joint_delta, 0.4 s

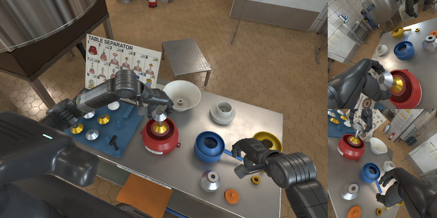R joints 105 89 -96 124 89 -57 6, 398 -329 194, 1 0 -100, 86 50 1, 26, tips 15 26 124, 24 67 125, 7 67 125, -10 41 66, -21 40 59. L joints 64 20 -49 109 52 -90 23, 471 -3 191, 0 0 -100, -72 70 0, 56, tips 15 -10 125, 24 -81 126, 6 -81 126, -10 -41 63, -21 -39 57. Torso joints 257. Base. Camera 62 -188 810, 56 23 -79, 39 -92 1

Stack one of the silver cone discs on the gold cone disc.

R500500500500500500500501t500500500i501501500m500500500r500500499l500500499 L488499488498485509499485t500498500i500501500m500501500r500500500l501500500 B500500500
